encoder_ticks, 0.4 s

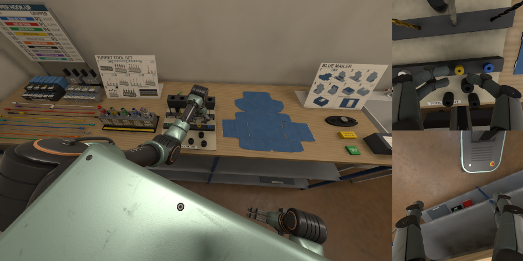R joints -36 10 135 8 -98 -83, 226 -259 47, 1 0 -100, 1 100 0, 126, tips 0 -75 146, 12 74 147, -12 74 147. L joints 31 -2 69 -2 -100 103, 579 221 72, 0 1 -100, 21 -98 -1, 28, tips 0 24 130, 12 -22 131, -12 -22 131. Torso joints 869. Base. Head 24 57. Camera 116 29 737, 50 23 -84, 41 -91 0
1637,2163,3583,2141,937,1109,126,0,-75,146,12,74,147,-12,74,147,2402,2022,2836,2022,907,3221,28,0,24,130,12,-22,131,-12,-22,131,869,0,0,2048,2325,2693

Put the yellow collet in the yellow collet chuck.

1637,2163,3583,2141,937,1109,126,0,-75,146,12,74,147,-12,74,147,2383,2017,2789,2024,975,3234,28,0,23,130,12,-21,130,-12,-22,131,869,0,0,2048,2324,2693
